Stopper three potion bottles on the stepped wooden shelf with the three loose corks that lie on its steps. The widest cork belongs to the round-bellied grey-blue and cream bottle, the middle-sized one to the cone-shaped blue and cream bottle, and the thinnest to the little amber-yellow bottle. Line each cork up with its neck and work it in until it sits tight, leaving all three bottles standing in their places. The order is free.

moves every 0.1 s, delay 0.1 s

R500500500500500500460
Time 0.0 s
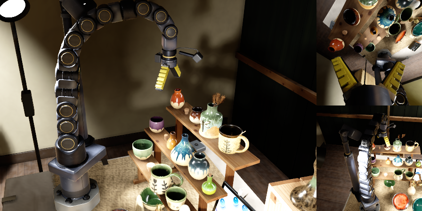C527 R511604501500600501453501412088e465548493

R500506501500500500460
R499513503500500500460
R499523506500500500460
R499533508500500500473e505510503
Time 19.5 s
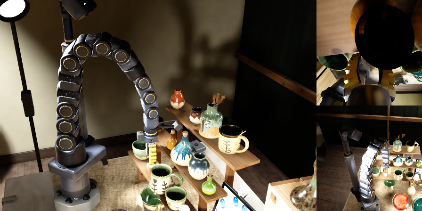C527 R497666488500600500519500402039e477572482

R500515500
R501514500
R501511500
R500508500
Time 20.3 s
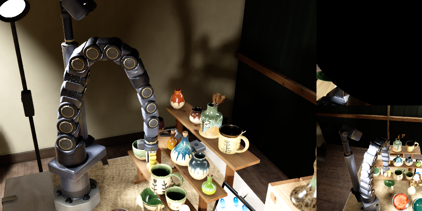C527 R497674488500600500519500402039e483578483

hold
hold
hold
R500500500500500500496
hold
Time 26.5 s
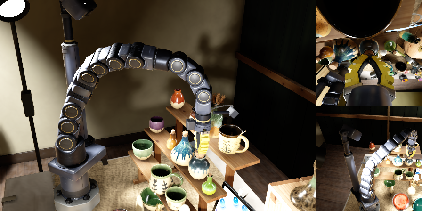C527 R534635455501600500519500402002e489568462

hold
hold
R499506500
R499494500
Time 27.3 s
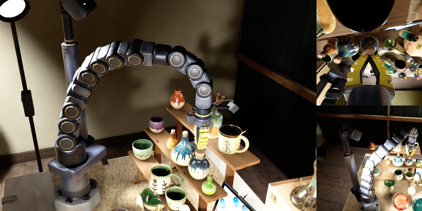C527 R533629455499600500519500402002e488566463

R479481491500500500540
R485492493500500500540
R492497496500500500530
hold
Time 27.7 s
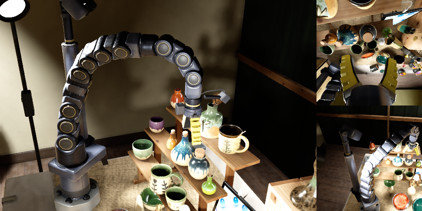C527 R526621452500600500519500402070e480561461

hold
hold
hold
hold
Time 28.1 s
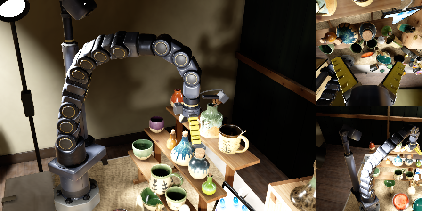C527 R525621451500600500519500402088e479560460

hold
hold
hold
hold
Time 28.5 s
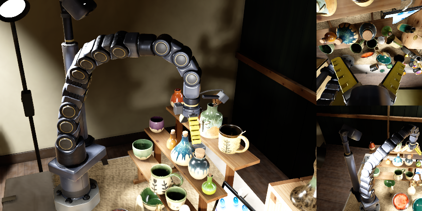C527 R525621451500600500519500402088e479560460

hold
hold
hold
hold
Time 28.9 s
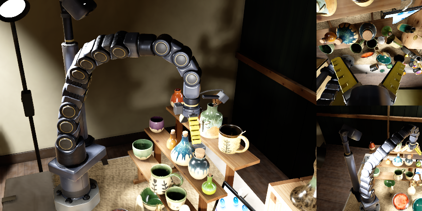C527 R525621451500600500519500402088e479560460

done
